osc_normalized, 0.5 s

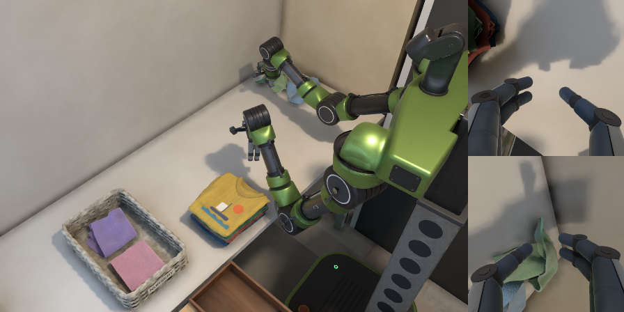R 780 -370 896, 57 -43 -70, 68 -22 69, 36, tips 0 -27 146, 12 26 147, -12 26 147. L 520 52 907, 0 0 -100, 66 -75 0, 37, tips 0 27 146, 12 -27 147, -12 -27 147. Base. Camera -140 978 2050, 44 -54 -72, -77 -64 1

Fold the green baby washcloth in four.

[0.053, -0.042, -0.083, 0.198, 0.117, -0.170, 0.44, 0.000, 0.000, 0.000, 0.000, 0.000, 0.000, 0.000, 0.000, 0.000, 0.000, 0.000, 0.000, 0.000, 0.000, 0.000, 0.41, 0.000, 0.000, 0.000, 0.000, 0.000, 0.000, 0.000, 0.000, 0.000, 0.000, 0.000, 0.000]
